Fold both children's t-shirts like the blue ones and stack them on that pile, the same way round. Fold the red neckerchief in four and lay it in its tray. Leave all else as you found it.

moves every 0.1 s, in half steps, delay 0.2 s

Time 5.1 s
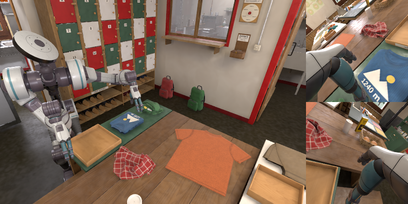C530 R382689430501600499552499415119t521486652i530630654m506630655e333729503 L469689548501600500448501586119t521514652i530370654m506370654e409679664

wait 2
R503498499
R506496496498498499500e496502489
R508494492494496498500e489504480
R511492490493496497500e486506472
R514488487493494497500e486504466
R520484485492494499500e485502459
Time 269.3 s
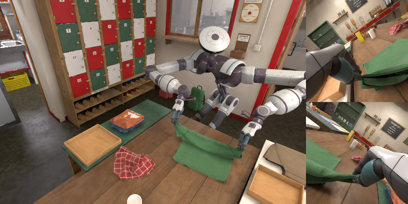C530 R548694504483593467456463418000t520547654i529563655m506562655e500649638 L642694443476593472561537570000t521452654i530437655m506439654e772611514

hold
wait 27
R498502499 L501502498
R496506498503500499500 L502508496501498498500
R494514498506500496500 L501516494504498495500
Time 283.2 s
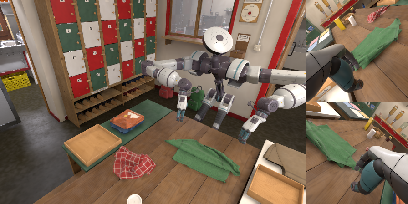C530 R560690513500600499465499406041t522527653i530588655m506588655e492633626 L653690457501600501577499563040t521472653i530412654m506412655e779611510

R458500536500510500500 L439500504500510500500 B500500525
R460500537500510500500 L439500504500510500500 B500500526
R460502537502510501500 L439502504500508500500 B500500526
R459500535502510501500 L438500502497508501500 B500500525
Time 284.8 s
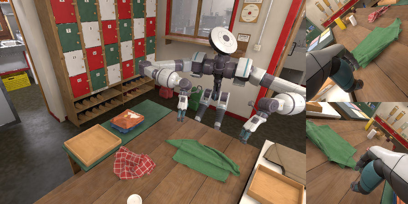C530 R561690513500600500466500406041t522527653i530588655m506588655e486632619 L654690457500600501577499564040t521472653i530412654m506412655e784644507

R475500522502506501500 L464500502500506500500 B500500515
R477500518502506501500 L467500501 B500500514
R479500517500506500500 L470500500500504500500 B500500513
R482500516500504500500e495490526 L473500502500504500500 B500500512
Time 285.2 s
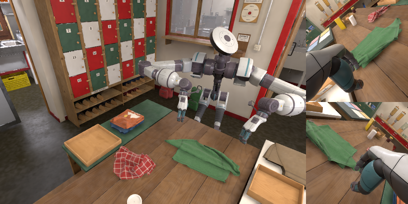C530 R561690513500600500466500406041t522527653i530588655m506588655e486632619 L655690457500600501577499564040t521472653i530412654m506412655e783649507

R485500515500504500500e498492521 L477500503500504500500 B500500510
R486500512 L480500502498504499500 B500500508
R490500509500502500500 L482500501 B500500507
R491500507500502500500 L487502501500502500500 B500500506
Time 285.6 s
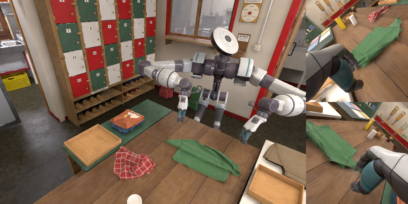C530 R561690512500600500466500406041t522527653i530588655m506588655e485631618 L655690457501600501576499565040t521472653i530412654m506412655e783652507

R493500506 L492500499 B500500504
L496500500 B500500502
L497500501500502500500
hold
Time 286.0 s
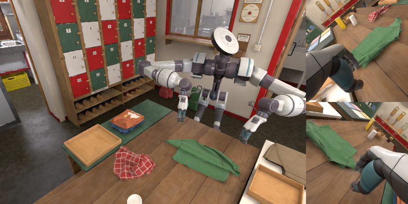C530 R561691512500600500467500406041t522527653i530588655m506588655e485632618 L655690457501600501576499565040t521472653i530412654m506412655e783653508

R498500499
hold
hold
hold
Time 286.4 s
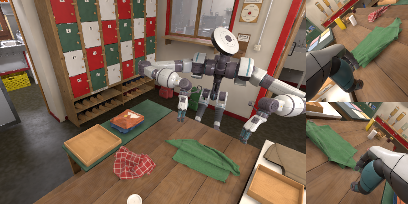C530 R561691512500600500467500406041t522527653i530588655m506588655e485632618 L655690457501600501577499564040t521472653i530412654m506412655e783653508

R498500490 L492500492
R495500476 L483500484500498500500
R490502457500502500500 L470502469500496500500
R487502438500504500500 L456502455500494500500
R485504424500504500500e511502444 L446502444497494501500
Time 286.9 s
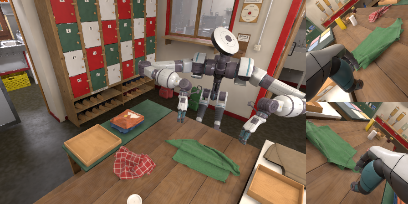C530 R560690509500600500467500406041t522527653i530588655m506588655e486632617 L653690455501600501576499565040t521472653i530412654m506412655e781654506

R484504417497504501500e512496442 L439504439497494501500
R484504417497506501500 L439506439497492501500
R483504419497506501500 L442506442497492501500
R483506423497504501500 L445506446497492501500e436510466
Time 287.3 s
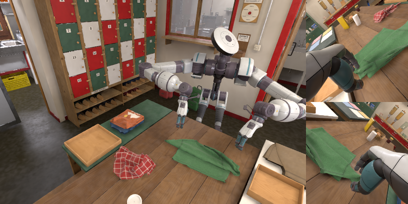C530 R557691493500600500464500407041t522527653i530588655m506588655e488632606 L641691443500600501573499568040t521472653i530412654m506412655e769659498

R484506426497504501500 L447508447497492501500
R486508431497506501500e516502452 L450508450497492501500
R486510435497506501500e517502455 L453510453497492501500
R487510438497504501500e518506458 L456510455497492501500
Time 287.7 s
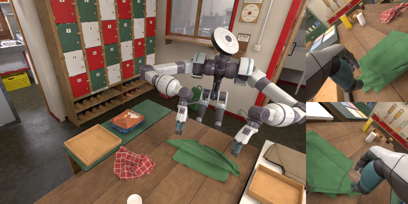C530 R554692477499600500460499408041t522527653i530588655m506588655e491633594 L630692431500600500569500572040t521472653i530412654m506412655e755662490

R489510441497504501500e517506461 L460510457497492501500
R490512448497504501500e515504465 L462514462497492501500
R490514452497506501500 L463516464497492501500
R489514454497506501500 L467514466497492501500
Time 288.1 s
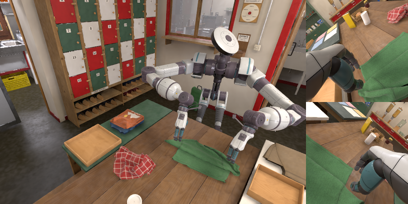C530 R551695464499600499457499410041t522527653i530588655m506588655e495634584 L621695422499600500565500576040t521472653i530412654m506412655e743663486

R492514457497504501500 L471514470497494501500
R493516465497504501500 L474516474497494501500
R494516469497506501500 L477518477497492501500
R494516473 L480518481497492501500
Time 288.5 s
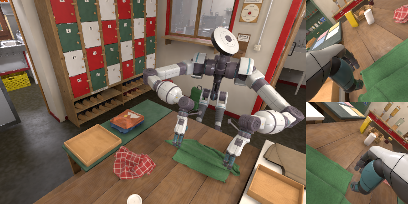C530 R549698454499600498454498411041t522527653i530588655m506588655e498636577 L614698415499600499561501579040t521472653i530412654m506412655e734665483

R495516476498504499500 L483518484497492501500
R497518481498506499500 L488520488497492501500
R497520486499506502500e507502488 L491522492497492501500
R499520491499504502500 L494522493497494501500
